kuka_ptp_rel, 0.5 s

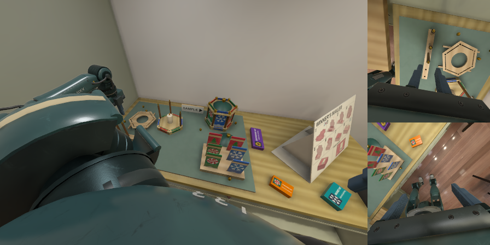R joints 120 41 -88 119 -60 97 -99, 329 -126 398, 0 0 -100, 0 -100 0, 110. L joints 112 127 -104 102 -103 97 -83, 158 629 191, -1 1 -100, 86 51 0, 32. Torso joints 481. Base. Head 48 44. Camera 84 61 593, 48 54 -69, 74 -67 0

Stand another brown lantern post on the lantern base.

R: PTP_REL {A1 0.01, A2 0.01, A3 0.01, A4 0.09, A5 0.00, A6 -0.03, A7 0.07}
L: PTP_REL {A1 0.13, A2 0.78, A3 -2.01, A4 -0.76, A5 -0.75, A6 -2.12, A7 -1.03}
